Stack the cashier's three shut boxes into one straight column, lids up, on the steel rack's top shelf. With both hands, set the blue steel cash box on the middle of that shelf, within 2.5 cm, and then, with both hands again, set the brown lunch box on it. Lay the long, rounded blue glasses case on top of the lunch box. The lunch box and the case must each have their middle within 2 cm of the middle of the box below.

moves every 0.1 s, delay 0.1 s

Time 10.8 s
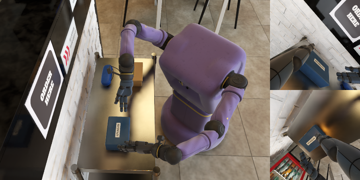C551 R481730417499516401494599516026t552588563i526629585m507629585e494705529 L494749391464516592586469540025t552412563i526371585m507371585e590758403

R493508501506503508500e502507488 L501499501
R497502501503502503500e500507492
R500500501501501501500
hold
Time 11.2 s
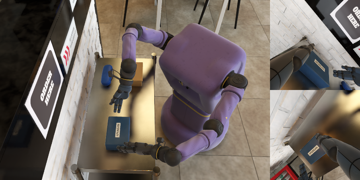C551 R477735416491526404481595527026t552588563i526629585m507629585e495707525 L494749390464514592587469539025t552412563i526371585m507371585e589757403

hold
hold
hold
R501498502 L502498503
R502498503 L503497504
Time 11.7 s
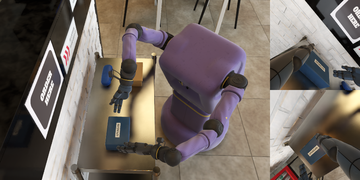C551 R477735416491526404481594527026t552588563i526629585m507629585e495707525 L494749390464515592586468539025t552412563i526371585m507371585e589757403

hold
hold
hold
R501504501 L502504503
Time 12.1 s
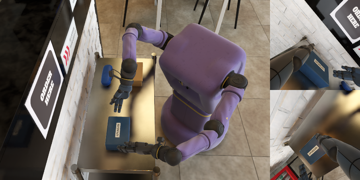C551 R477735417491526404481594527026t552588563i526629585m507629585e495707525 L494749391464515592586468539025t552412563i526371585m507371585e589758403

R501510502e493510498 L503510504
R502518503e488514499 L503518504
R502524503e485518499 L503523505
R503520503e488516499 L504519505
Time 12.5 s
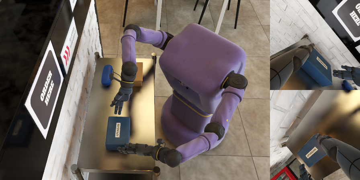C551 R477741417491526404481594527026t552588563i526629585m507629585e492709526 L495755391464515592586468539025t552412563i526371585m507371585e591762402

R502514501500499500500e494511497 L503514505
R501505494 L502506510
R501499488 L502500516
R502497486 L502498516
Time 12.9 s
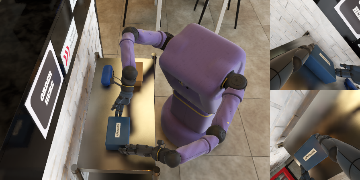C551 R478746415492526404481594527026t552588563i526629585m507629585e490713525 L495760394464514592586469539025t552412563i526371585m507371585e594768401

R501496488 L501497514
R501491492 L500491512
R501485497i500498503m500498503 L500483511i500502503m500502503
R501474504i500495506m500495506 L499472515500502501500
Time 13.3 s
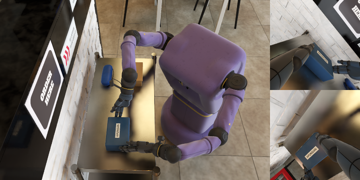C551 R477745412491528404481594529030t552588563i526634579m507634579e492714520 L496759397462515591585468541029t552412563i526367580m507367580e597771400

R502469511i500494508m500494508 L500468520
R502475513i500495506m500495506 L500475521i500506507m500504506
R501486512i500498503m500497504 L500484517i500504505m500505506
R499493508i500501500m500501500 L500493508
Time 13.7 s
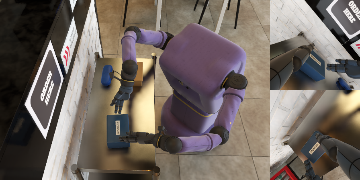C551 R478735416492526404481594527025t552588563i526629585m507629585e492711523 L496749404463515592586469540026t552412563i526370584m507370584e597767400

Lm500500501
Lm500499500
Ri500500499m500500499
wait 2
L500498500
